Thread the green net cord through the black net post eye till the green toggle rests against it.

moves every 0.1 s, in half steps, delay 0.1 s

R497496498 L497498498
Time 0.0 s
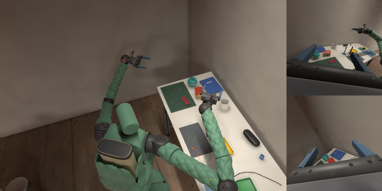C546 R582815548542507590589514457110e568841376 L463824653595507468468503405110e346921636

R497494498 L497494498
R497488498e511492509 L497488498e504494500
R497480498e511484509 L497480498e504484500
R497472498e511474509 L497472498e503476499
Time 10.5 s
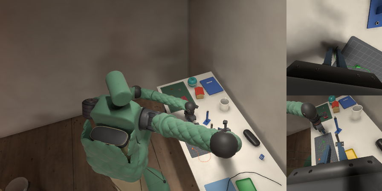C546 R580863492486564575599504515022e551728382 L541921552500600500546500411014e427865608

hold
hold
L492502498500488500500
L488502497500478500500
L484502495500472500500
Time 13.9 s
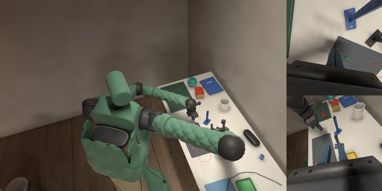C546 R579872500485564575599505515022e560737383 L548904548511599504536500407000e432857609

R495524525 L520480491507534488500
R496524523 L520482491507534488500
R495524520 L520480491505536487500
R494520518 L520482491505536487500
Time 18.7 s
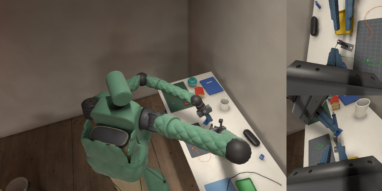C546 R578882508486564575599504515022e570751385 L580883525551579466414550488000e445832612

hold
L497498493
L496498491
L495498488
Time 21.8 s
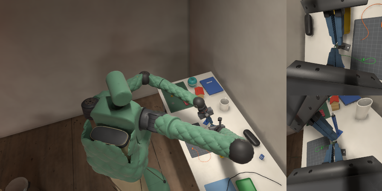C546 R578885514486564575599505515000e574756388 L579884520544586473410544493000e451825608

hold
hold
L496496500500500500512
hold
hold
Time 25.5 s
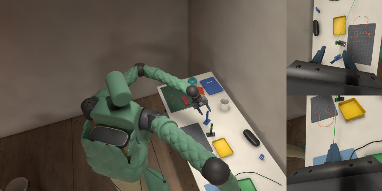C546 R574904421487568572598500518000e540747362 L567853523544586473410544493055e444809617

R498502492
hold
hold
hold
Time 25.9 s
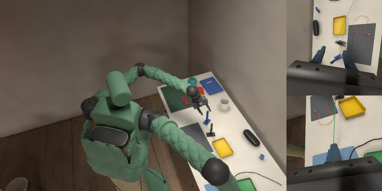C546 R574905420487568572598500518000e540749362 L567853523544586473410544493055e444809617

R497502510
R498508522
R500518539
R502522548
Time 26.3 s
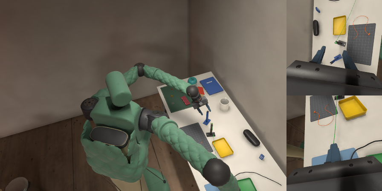C546 R574906423487568572598500518000e541750362 L567853523544586473410544493055e444809617

R501524549
R500526544
R499528537
R498530531
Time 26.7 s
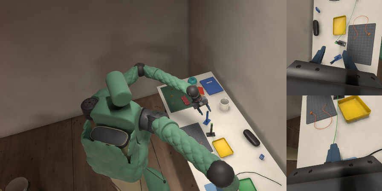C546 R575912433486568572598500519000e546756362 L568853523544586473410544493055e444809617

R498526522
R499518513
R499506506
hold
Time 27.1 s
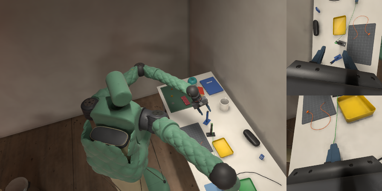C546 R575917438487568572598500518000e549762362 L567853523544586473410544493055e444809617

hold
hold
R497498498500500500516
hold
R498498499
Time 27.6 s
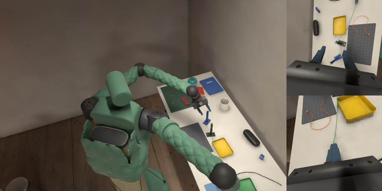C546 R575918438487568572598500518000e549763362 L567853523544586473410544493055e444809617

hold
hold
hold
R496496500500500500512
R498494499
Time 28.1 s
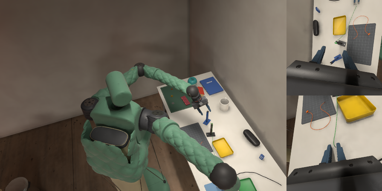C546 R575918438487568572598500518016e549763362 L567853523544586473410544493055e444809617

R499486497500500500507e511496509
R500456488e500466512
R499422478501500498507e480436509
R500404472e471418513
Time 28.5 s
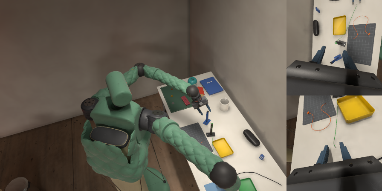C546 R575914437486568572598500519035e549759363 L568853523544586473410544493055e444809617

R500402472500500500508e469424514
R502404473e468424518
R502408473e470430519
R500442484e485460514
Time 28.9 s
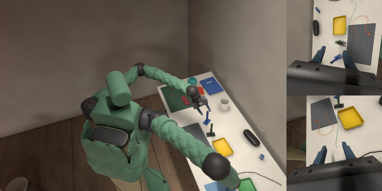C546 R576895432487569571598500518050e540740365 L567853523544586473410544493055e444809617

R500476493e501492505
Re512510500
hold
hold
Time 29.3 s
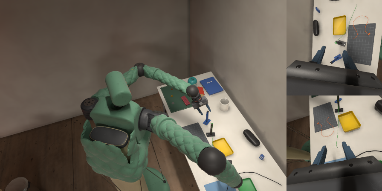C546 R577887430487569572598500518050e536734367 L567853523544586473410544493055e445809617

hold
hold
hold
hold
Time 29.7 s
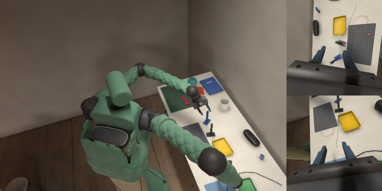C546 R576887430487568572598500518050e536734367 L567853523544586473410544493055e444809617

hold
hold
hold
hold
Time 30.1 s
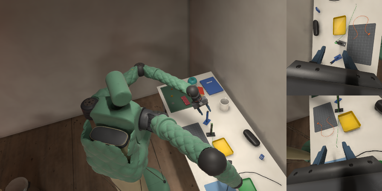C546 R577887430487568572598500518050e536734367 L567853523544586473410544493055e444809617

hold
hold
hold
hold
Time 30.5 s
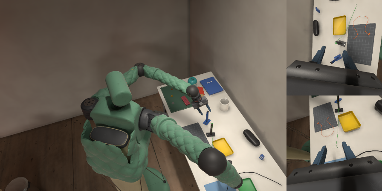C546 R577887430487568572598500518050e536734367 L567853523544586473410544493055e444809617

done
